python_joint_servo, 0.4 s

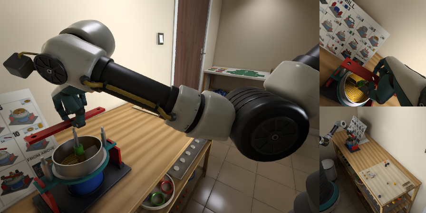R joints 33 -4 79 -21 -79 29, 602 -251 216, 1 1 -100, 87 -49 0, 11, tips 17 29 107, 18 64 108, 6 45 63, -10 43 56, -22 41 51. Torso joints 455. Base. Camera 352 65 425, 7 -91 -41, -100 -9 2
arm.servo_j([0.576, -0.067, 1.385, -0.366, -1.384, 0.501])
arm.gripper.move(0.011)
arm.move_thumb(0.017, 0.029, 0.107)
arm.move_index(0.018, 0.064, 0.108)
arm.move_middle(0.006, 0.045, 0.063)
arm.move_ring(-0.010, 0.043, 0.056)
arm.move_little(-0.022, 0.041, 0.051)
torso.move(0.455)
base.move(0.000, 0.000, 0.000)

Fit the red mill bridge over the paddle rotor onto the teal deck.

arm.servo_j([0.563, -0.076, 1.362, -0.404, -1.354, 0.557])
arm.gripper.move(0.000)
arm.move_thumb(0.017, 0.035, 0.104)
arm.move_index(0.019, 0.054, 0.103)
arm.move_little(-0.021, 0.041, 0.051)
